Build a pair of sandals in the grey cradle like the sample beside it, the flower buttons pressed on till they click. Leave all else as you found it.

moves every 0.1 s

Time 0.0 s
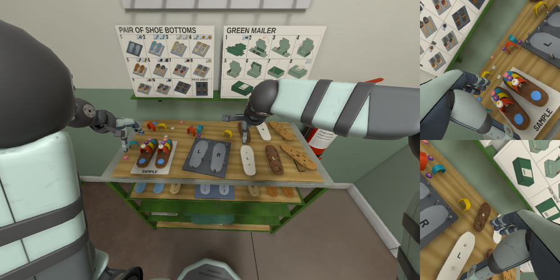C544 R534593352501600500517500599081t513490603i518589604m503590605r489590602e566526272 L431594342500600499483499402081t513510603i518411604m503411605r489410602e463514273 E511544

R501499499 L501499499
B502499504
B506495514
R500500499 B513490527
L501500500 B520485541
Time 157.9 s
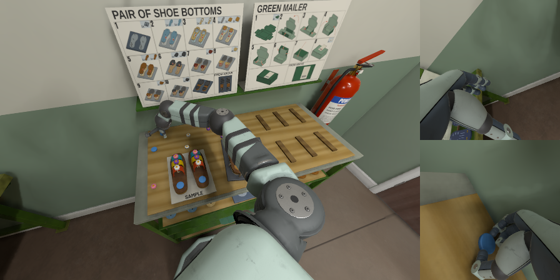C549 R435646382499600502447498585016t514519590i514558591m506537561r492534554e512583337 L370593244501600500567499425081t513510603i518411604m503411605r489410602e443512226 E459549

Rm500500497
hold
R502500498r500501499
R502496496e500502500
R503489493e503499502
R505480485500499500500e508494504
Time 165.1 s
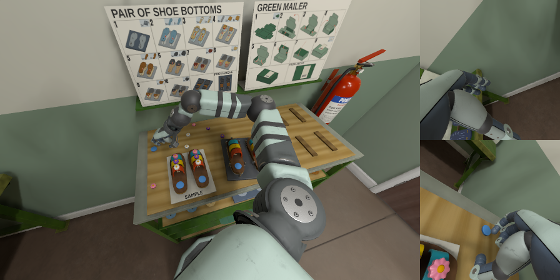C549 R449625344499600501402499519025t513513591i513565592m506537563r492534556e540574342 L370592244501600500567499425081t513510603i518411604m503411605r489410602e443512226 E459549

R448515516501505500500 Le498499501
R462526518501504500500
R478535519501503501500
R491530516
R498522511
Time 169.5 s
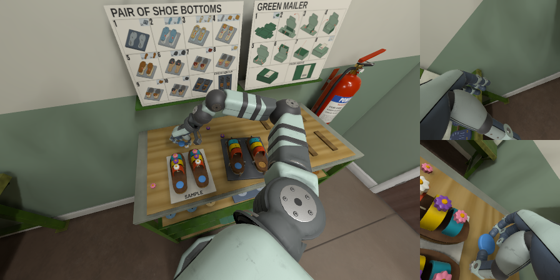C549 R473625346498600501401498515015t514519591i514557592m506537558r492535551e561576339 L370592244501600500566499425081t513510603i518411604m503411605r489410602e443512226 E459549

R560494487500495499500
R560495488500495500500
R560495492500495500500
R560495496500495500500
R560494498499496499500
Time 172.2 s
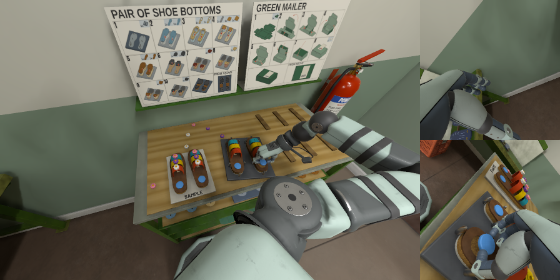C549 R557634330499600501400499492015t514519591i514557592m506537558r492535551e611572278 L369592245501600500566499425081t513510603i518411604m503411605r489410602e442512227 E459549

R500504498
R500508498
R500508498
R500506499
R500503499t500501500i500499500
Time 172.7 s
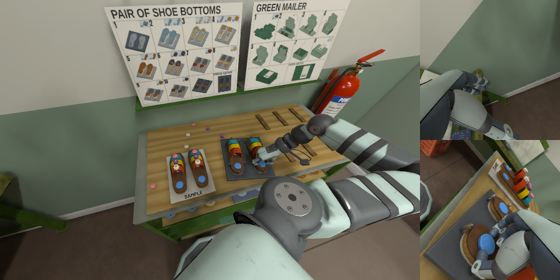C549 R557638330499600501400499492015t514519591i514557592m506537558r492535551e611572278 L369592245501600500566499425081t513510603i518411604m503411605r489410602e442512227 E459549

R500502499t500499500i500501500
hold
Rt500498500i500502500
Rt500498500
Rt499496501i499504501
Rt499494501i499508501m500500501r500500501
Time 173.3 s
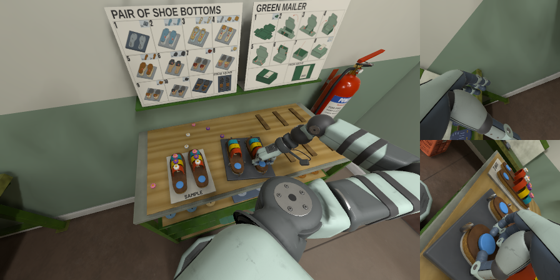C549 R557638330498600501400499492018t514518590i514558591m506537558r492535551e612573279 L369592245501600500567499425081t513510603i518411604m503411605r489410602e442512227 E459549

Rt499493501i498509501m500500503r500499503
Rm500500504
Rt500496500i499506500r500499503
R500500498t500499500i499502500m500500502
R500493498t500502500i500497500
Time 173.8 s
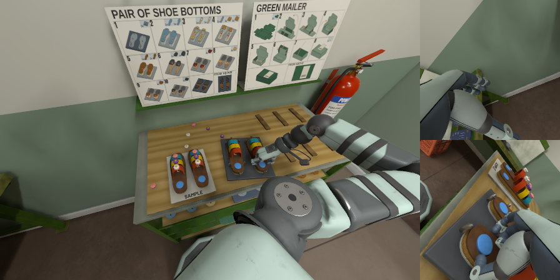C549 R557638330499600501400499492027t513512591i513568591m506537562r492534555e612573279 L369592245501600500567499425081t513510603i518411604m503411605r489410602e442512227 E459549

R500482499t501503500m500500498r500501498
R496467500m500500497r500500498
R489459502i500498499r500500497
R471466509500501500500i500498500m500500502r500500502
R453479518500502500500t500502500i500498500
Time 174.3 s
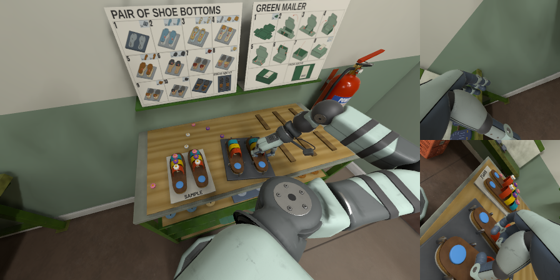C549 R551623332499600501400499492022t513515591i514563591m506537560r492534553e611571282 L369592245501600500567499425081t513510603i518411604m503411605r489410602e442512227 E459549

R442491523500502500500t500499500
R439497523500502500500t500501500i500497500m500500499r500500499
R437499518500502501500t500501500i500499500m500500501r500500501
R436499511500502501500i500498500m499500500r499500500
R436499503t500501500i500501500m500500501r500500501
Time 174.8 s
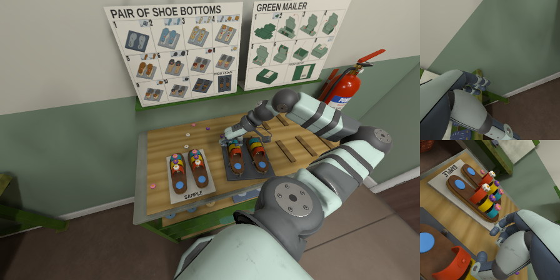C549 R519621341499600501400499496019t513517591i514560591m505537562r492534555e600575310 L370592244501600499566499425081t513510603i518411604m503411605r489410602e442512226 E459549

R435499497501502500500
R436499491
R436499485
R438499479500502500500e446507537
R440499473e443507532 Le499501501
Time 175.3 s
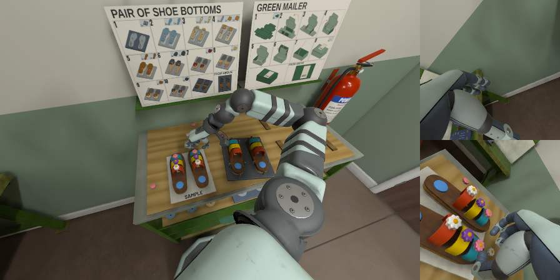C549 R485620336499600501400499498019t513518591i514561591m506537562r492534555e575577333 L370591244501600500566499425081t513510603i518411604m503411605r489410602e443512226 E459549

R444499466500502501500e441505526
R446499461e438499520 Le497498502
R450500456500502500500e437490514
R453500454501502500500e436480508
R453506459501502500500
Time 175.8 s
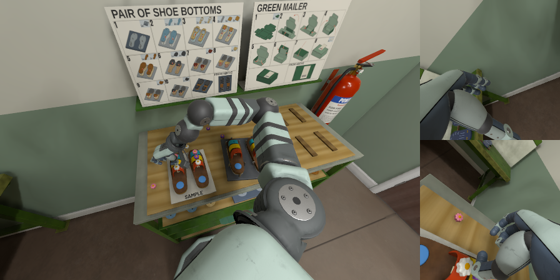C549 R458621316499600501400499502019t513518591i514561591m506537562r492534555e542575342 L370592244501600500567499425081t513510603i518411604m503411605r489410602e443512226 E459549

R453516468500502500500
R466532481
R483544492500501501500
R496541499e497530498
R501529500
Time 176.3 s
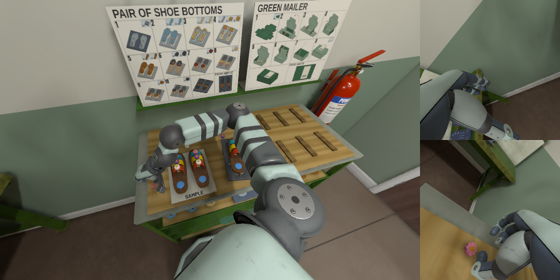C549 R443637307499600501400499504019t513518591i514561591m506537562r492534555e525582341 L370592244501600500566499425081t513510603i518411604m503411605r489410602e443512226 E459549

R502514499
R501504499
hold
hold
hold
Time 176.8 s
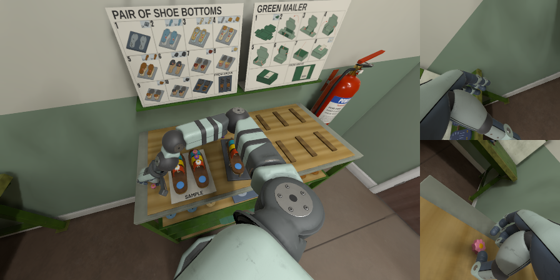C549 R443641307498600501400498504019t513518591i514561591m506537562r492534555e525585341 L370593244501600500567499425081t513510603i518411604m503411605r489410602e443512227 E459549

hold
hold
R501499500
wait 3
R502504499500501500500
R502509499
R502512499
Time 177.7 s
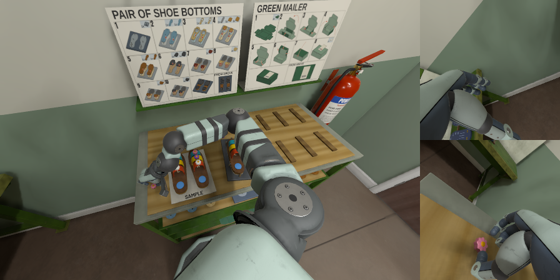C549 R443643307498600501400498505019t513518591i514561591m506537562r492534555e525586341 L370593244501600500567499425081t513510603i518411604m503411605r489410602e443512227 E459549

R501511499
R501507499
hold
hold
Rt501502500i500499500
Rt501505500i500496500
